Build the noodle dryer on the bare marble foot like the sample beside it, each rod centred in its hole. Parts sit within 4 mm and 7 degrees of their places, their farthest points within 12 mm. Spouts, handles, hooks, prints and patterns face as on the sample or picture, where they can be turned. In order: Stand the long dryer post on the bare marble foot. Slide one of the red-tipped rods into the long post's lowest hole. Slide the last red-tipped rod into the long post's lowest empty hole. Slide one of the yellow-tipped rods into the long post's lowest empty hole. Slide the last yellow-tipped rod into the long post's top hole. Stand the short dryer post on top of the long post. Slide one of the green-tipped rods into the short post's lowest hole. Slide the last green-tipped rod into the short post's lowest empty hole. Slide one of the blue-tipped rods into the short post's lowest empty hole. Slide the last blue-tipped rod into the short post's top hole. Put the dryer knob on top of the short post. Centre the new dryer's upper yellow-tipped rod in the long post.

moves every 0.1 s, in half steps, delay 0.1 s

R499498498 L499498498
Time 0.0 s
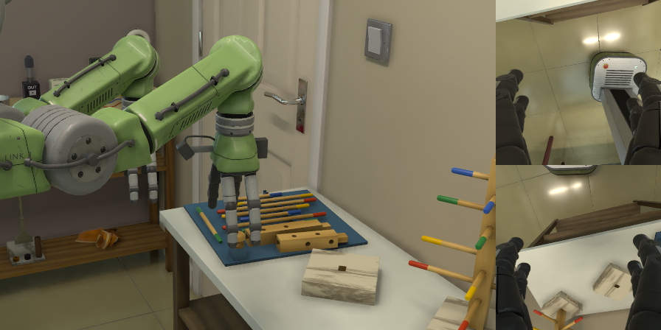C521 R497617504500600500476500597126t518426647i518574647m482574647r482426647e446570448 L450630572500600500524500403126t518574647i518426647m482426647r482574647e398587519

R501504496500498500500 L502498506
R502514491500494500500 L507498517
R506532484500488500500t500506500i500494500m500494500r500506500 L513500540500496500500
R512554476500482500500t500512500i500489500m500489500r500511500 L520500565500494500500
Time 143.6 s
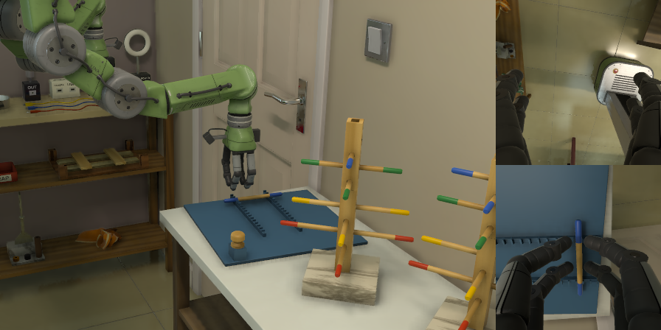C521 R500659648500600500466500594013t518485646i518515647m482515647r482485646e434593607 L389630767500600500554500416126t518574647i518426647m482426647r482574647e368591697

R498514499
R498524499
R498534499
R498536499
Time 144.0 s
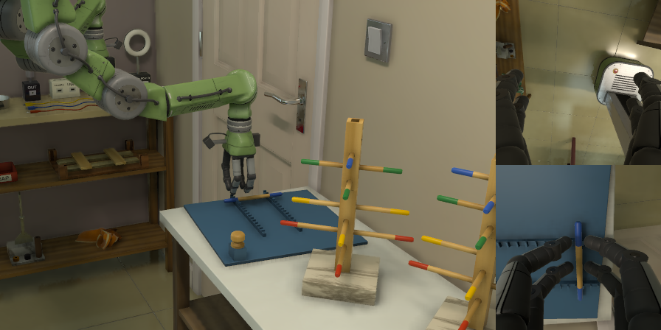C521 R500663649500600500466500594013t518485646i518515647m482515647r482485646e435593608 L389630767500600500554500416126t518574647i518426647m482426647r482574647e368591697

R498532499
R498522499
R497516497
hold
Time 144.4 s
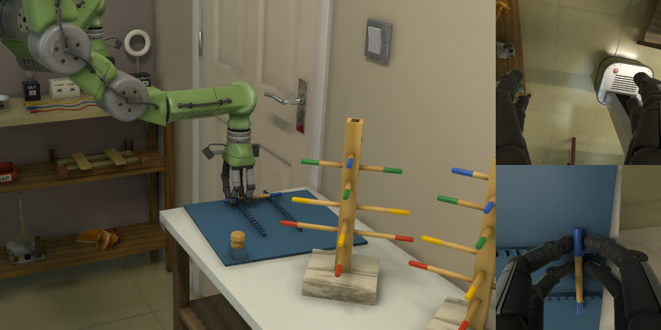C521 R500669649500600500466500594013t518485646i518515647m482515647r482485646e435595608 L389630767500600500554500416126t518574647i518426647m482426647r482574647e368591697

hold
R499498498
Rt500504500i500494499m500494499r500505500
Ri500494499
Rt500504500i500495500m500494500r500505500
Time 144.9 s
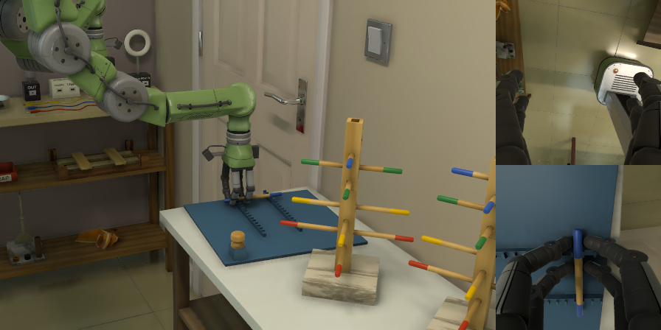C521 R499670649500600500466500594009t518487646i518512646m482512647r482487647e435595608 L389630767500600500554500416126t518574647i518426647m482426647r482574647e368591697

Rt500501499i500498499m500497499r500503499
Rt500506497i500490495m500490495r500511495
Rt500511495i500483492m500483491r500518491
R499494498t500513494i500482491m500481490r500520490
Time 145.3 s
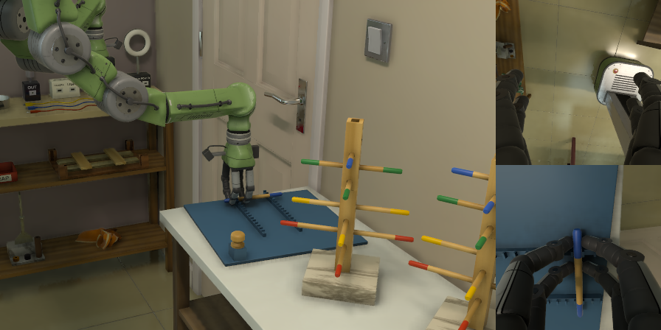C521 R500670649500600500466500594006t518488646i518511646m482511647r482489647e435595608 L389630767500600500554500416126t518574647i518426647m482426647r482574647e368591697

R499486498
R499472498i500483492m500482492r500519491
R498456499
R498454499
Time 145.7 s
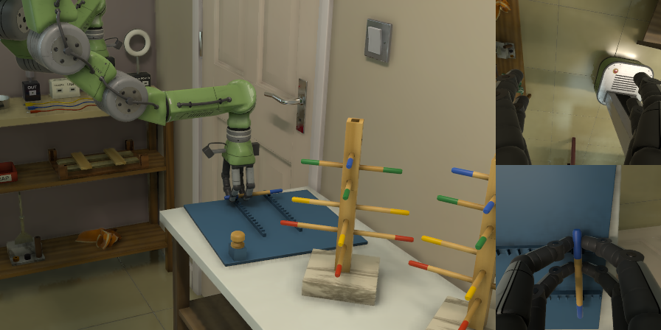C521 R500666649500600500466500594004t518489646i518510646m482510646r482489646e434594607 L389630767500600500554500416126t518574647i518426647m482426647r482574647e368591697

R499462498
R499480496
R501490498
R499498498
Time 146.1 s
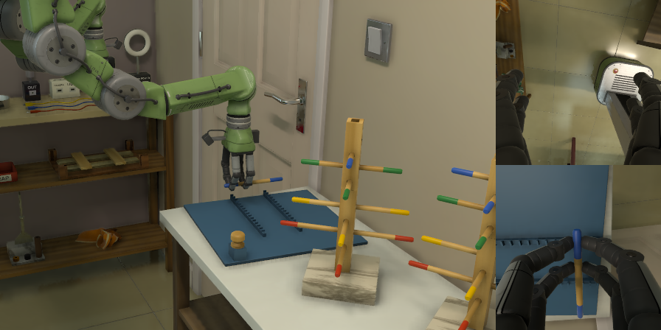C521 R499660649500600500466500594004t518489646i518510646m482510646r482490646e434593607 L389630767500600500554500416126t518574647i518426647m482426647r482574647e368591697

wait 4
R498498499
hold
hold
hold
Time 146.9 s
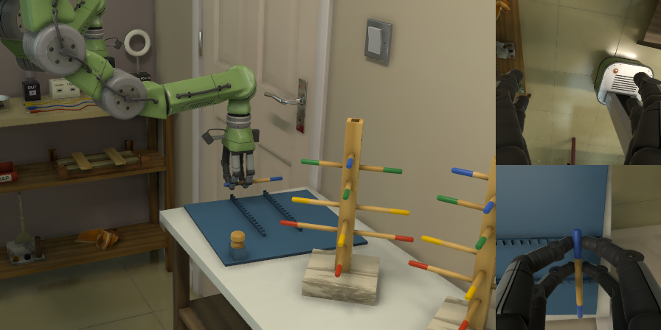C521 R499660649500600500466500594004t518489646i518510646m482510646r482490646e434593607 L389630767500600500554500416126t518574647i518426647m482426647r482574647e368591697

R500490485500502500500
R504478470500506500500
R508460446500510500500
R510446426500514500500
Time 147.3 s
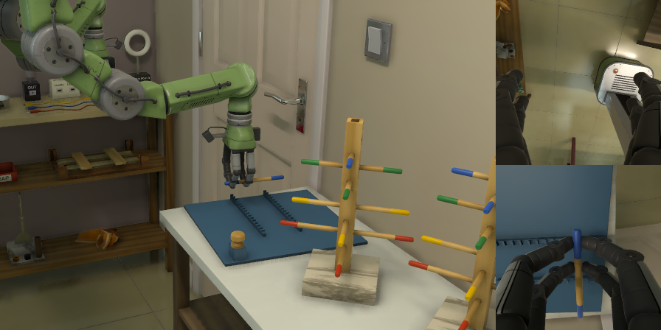C521 R500655643500600500470500595004t518489646i518510646m482510646r482490646e433593605 L389630768500600500554500416126t518574647i518426647m482426647r482574647e368591697

R511438416500518500500
R512434411500520500500
R514432409501520502500
R514432409501518502500
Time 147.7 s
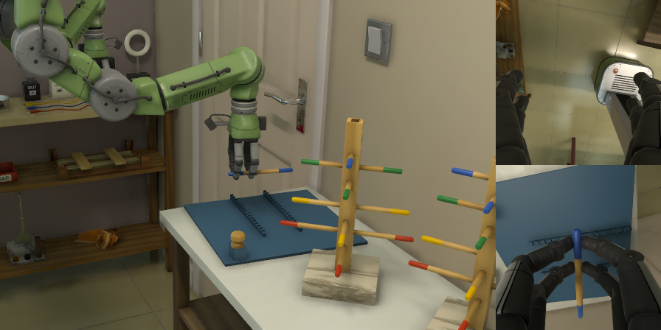C521 R503642625500600501483499598004t518489646i518510646m482510646r482490646e431591598 L389630767500600500554500416126t518574647i518426647m482426647r482574647e368591697

R514432409498518501500
R514432409498520501500
R512432409499520502500
R514432409499518502500
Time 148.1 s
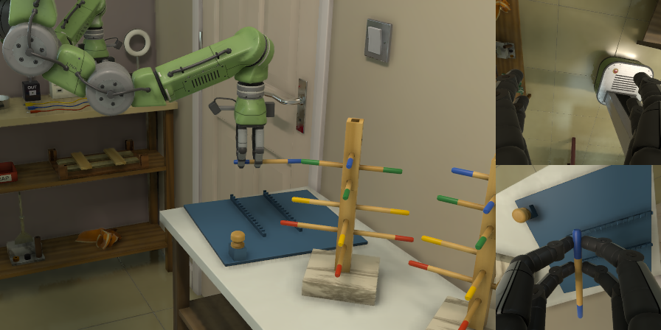C521 R506628606500600501496499600004t518489646i518510646m482510646r482490646e433585593 L389630767500600500554500416126t518574647i518426647m482426647r482574647e368591697

R514432409498518501500
R514432409498520501500
R512432409498520501500
R512432411500518500500
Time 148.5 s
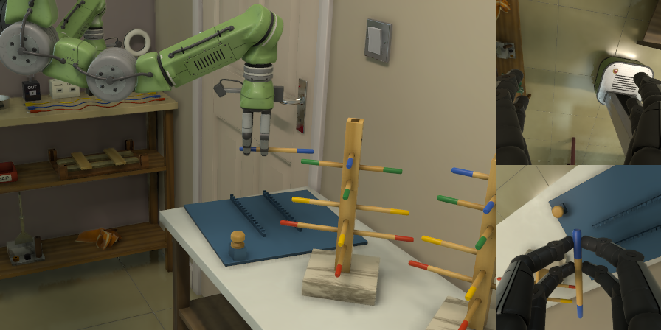C521 R509615590500600501509499600004t518489646i518510646m482510646r482490646e435579589 L389630767500600500554500416126t518574647i518426647m482426647r482574647e368591697

R514432411500518500500
R515436415498518501500
R520448430498514501500
R525464447498510501500
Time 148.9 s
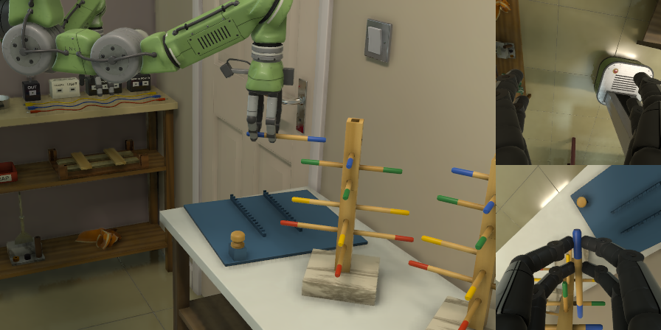C521 R513601570500600501522499598004t518489646i518510646m482510646r482490646e442565582 L389630767500600500554500416126t518574647i518426647m482426647r482574647e368591697

R522480469e521462488 Le500502500
R517492487500502500500
hold
hold
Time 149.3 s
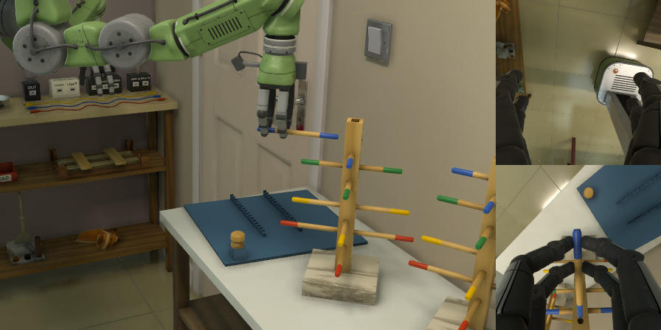C521 R517598566499600501525499597004t518489646i518510646m482510646r482490646e446560580 L389630767500600500554500416126t518574647i518426647m482426647r482574647e368592697

hold
hold
hold
R499500498
hold
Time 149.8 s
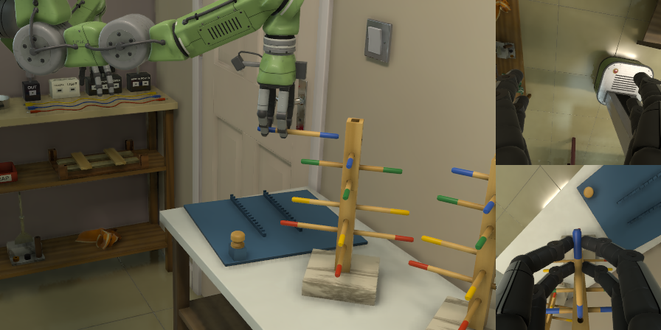C521 R517598566499600501525500597004t518489646i518510646m482510646r482490646e445560580 L389630767500600500554500416126t518574647i518426647m482426647r482574647e368592697

R502500499
R508500498
R513500496499502498500
R517498495
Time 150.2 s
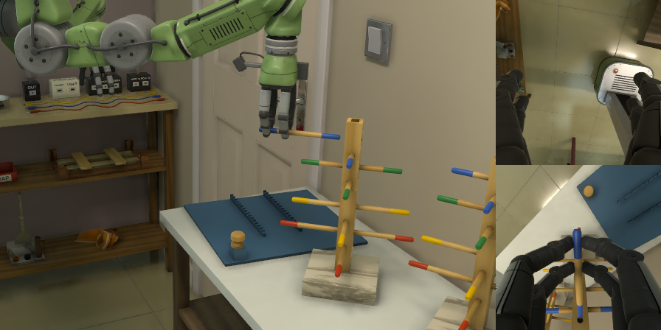C521 R518599566499600501524500597004t518489646i518510646m482510646r482490646e446560580 L389630767500600500554500416126t518574647i518426647m482426647r482574647e368592697

R517500495
R515498496
R510498497
Re502480501
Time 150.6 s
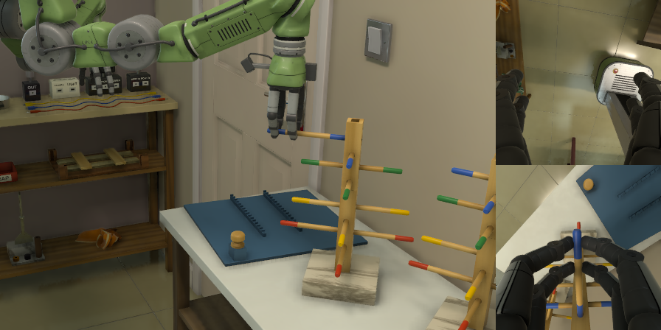C521 R522599565500600500525500597004t518489646i518510646m482510646r482490646e450560579 L389630767500600500554500416126t518574647i518426647m482426647r482574647e368592697

R499498498
hold
hold
hold
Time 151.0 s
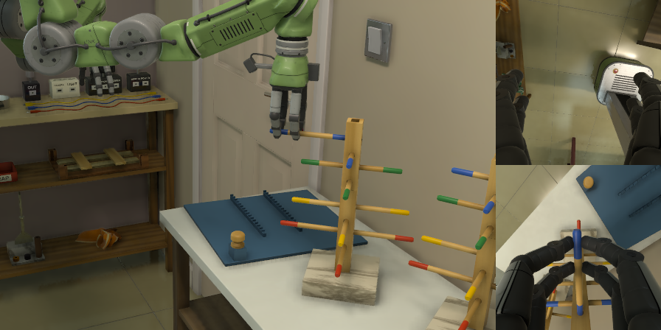C521 R523599565500600500525500597004t518489646i518510646m482510646r482490646e450560579 L389630767500600500554500416126t518574647i518426647m482426647r482574647e368592697

hold
hold
R496498501
hold
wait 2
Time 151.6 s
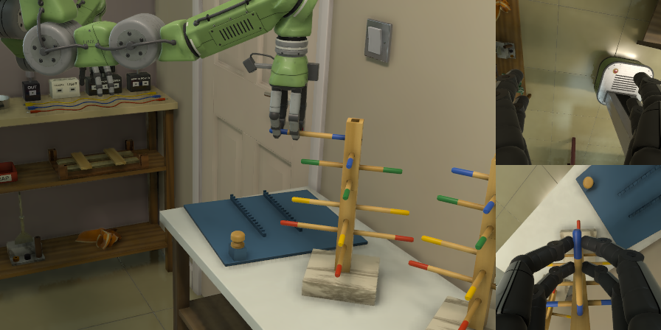C521 R522599565500600500525500597004t518489646i518510646m482510646r482490646e450560579 L389630767500600500554500416126t518574647i518426647m482426647r482574647e368592697

R504498499
R513498496
R531498491499500502500
R544498487
R556498484
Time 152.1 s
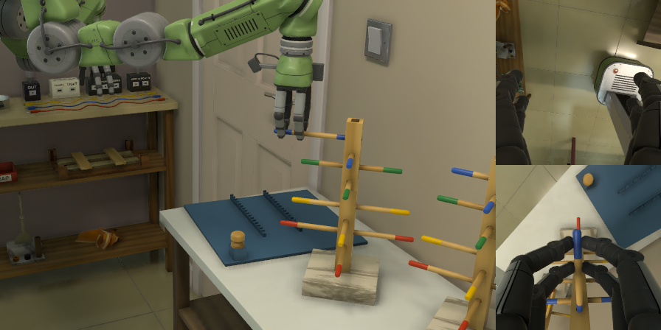C521 R527598564499600500525500597004t518489646i518510646m482510646r482489646e457557578 L389630767500600500554500416126t518574647i518426647m482426647r482574647e368592697

R560498483
R556496484
R544496487i500484493m500482491r500519490
R527498492
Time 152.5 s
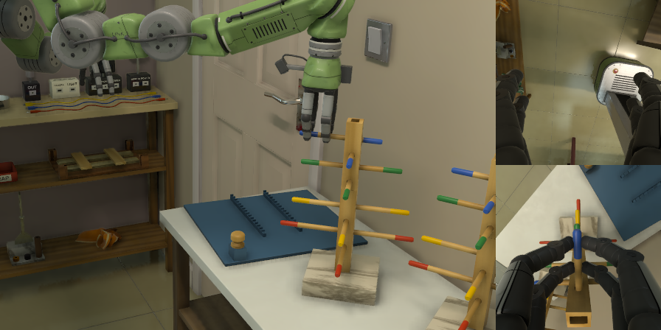C521 R538598561498600500525501597004t518489646i518510646m482510646r482489646e466554576 L390630767500600500554500416126t518574647i518426647m482426647r482574647e368592697

R513498494
hold
R500496500
hold
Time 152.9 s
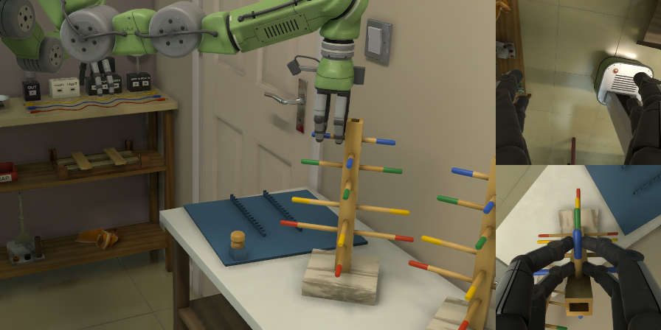C521 R543598560499600500525500597004t518489646i518510646m482510646r482490646e469553575 L389630767500600500554500416126t518574647i518426647m482426647r482574647e368592697

hold
hold
hold
hold
R496496501
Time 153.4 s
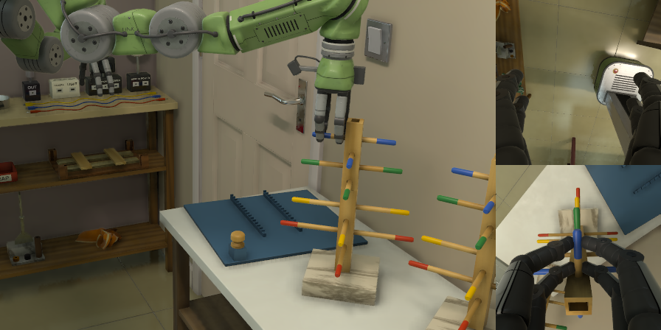C521 R543598560499600500525501597004t518489646i518510646m482510646r482490646e469553575 L389630767500600500554500416126t518574647i518426647m482426647r482574647e368592697

hold
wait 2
Rt500506498i500492497m500490496r500510496
Rt500501500i500499500m500499500r500501500
Rt500499500i500501500m500501500r500499500
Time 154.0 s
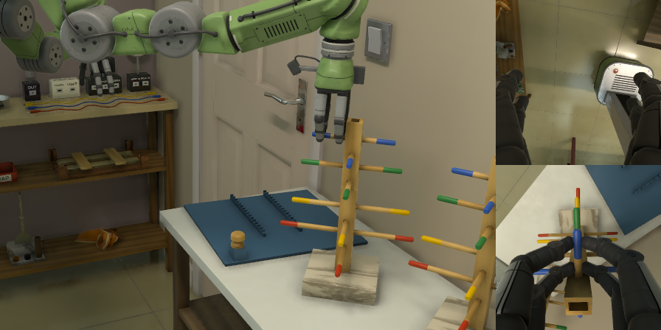C521 R543598560499600500525501597005t518489646i518510646m482510646r482489646e469553575 L389630767500600500554500416126t518574647i518426647m482426647r482574647e368592697

Rt500499500i500501500m500501500r500499500
Rt500499499i500501499m500501499r500499499
hold
hold
